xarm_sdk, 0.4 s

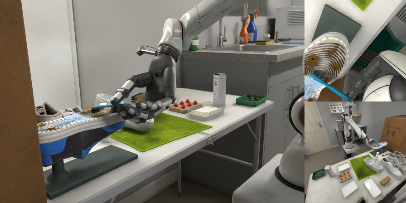R 430 305 887, 3 99 -10, -24 -9 -97, 0, tips 21 55 176, 29 75 177, 6 76 178, -18 75 173, -39 74 155. Base. Camera -112 767 1072, 66 -71 -24, -74 -67 -3
arm.set_servo_cartesian([429.8, 304.7, 887.5, -95.9, 13.8, -2.9])
arm.set_gripper_position(0)
arm.move_thumb(20.8, 55.0, 176.0)
arm.move_index(29.0, 74.5, 177.3)
arm.move_middle(5.6, 75.7, 177.7)
arm.move_ring(-17.9, 75.2, 173.3)
arm.move_little(-39.1, 74.1, 155.3)
base.move(0.0, 0.0, 0.0)

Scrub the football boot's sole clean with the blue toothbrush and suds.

arm.set_servo_cartesian([387.1, 305.1, 861.0, -96.2, -0.6, -3.1])
arm.move_thumb(24.9, 97.0, 156.0)
arm.move_index(27.7, 46.3, 162.5)
arm.move_middle(6.6, 68.0, 174.5)
arm.move_ring(-16.3, 65.2, 168.6)
arm.move_little(-39.0, 75.0, 155.3)
base.move(0.1, -0.2, 0.0)
